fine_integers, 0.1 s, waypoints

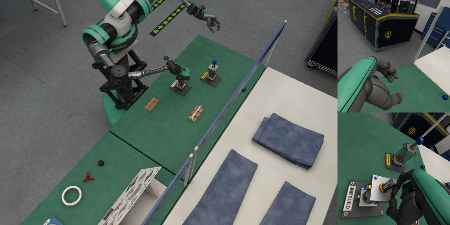R 525 43 128, -1 -1 -100, 43 90 -1, 0, tips 18 35 106, 21 56 108, 7 44 66, -10 41 59, -21 41 54. L 524 453 271, 70 -26 -67, -34 -94 1, 30, tips 15 -24 124, 24 -69 125, 6 -70 125, -10 -40 66, -21 -40 59. Base. Camera 1119 -1020 1574, -30 46 -84, 82 57 2
52539,4285,12822,-6896,-30599,190,0,1817,3541,10590,2061,5571,10823,679,4361,6621,-960,4097,5935,-2103,4060,5360,52436,45345,27074,27013,-4744,12014,3009,1514,-2432,12418,2399,-6909,12530,587,-6974,12515,-981,-3987,6598,-2109,-3954,5927,0,0,0

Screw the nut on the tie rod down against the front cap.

52485,4292,12575,-9908,-29734,162,4,1909,4543,10087,2094,4557,10207,678,4438,6542,-962,4190,5785,-2099,4113,5265,52523,45334,27022,27017,-4741,12005,3035,1439,-2458,12398,2402,-6914,12528,590,-6968,12519,-986,-3979,6591,-2082,-3958,5938,-1,-4,-3
